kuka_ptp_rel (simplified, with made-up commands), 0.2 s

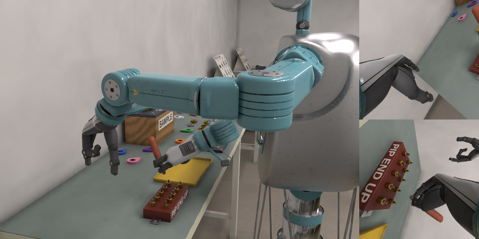R joints 53 -17 -93 82 -12 -86 20, 414 182 103, 70 -37 -61, 48 88 3, 4, tips 16 37 124, 22 55 125, 3 56 125. L joints 44 87 -40 102 91 -54 -6, 460 455 207, 0 0 -100, -95 32 0, 51, tips 15 -1 125, 15 -92 125, 6 -44 74. Torso joints 366. Base. Camera 30 1143 517, 32 -92 -25, -94 -33 0

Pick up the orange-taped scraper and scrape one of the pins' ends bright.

R: PTP_REL {A1 -3.34, A2 0.14, A3 0.30, A4 -1.44, A5 -5.64, A6 11.53, A7 -8.03}
R: GRIP(0.0)
L: PTP_REL {A1 -0.02, A2 0.05, A3 -0.01, A4 0.00, A5 0.06, A6 0.04, A7 -0.04}
L: GRIP(51.2)
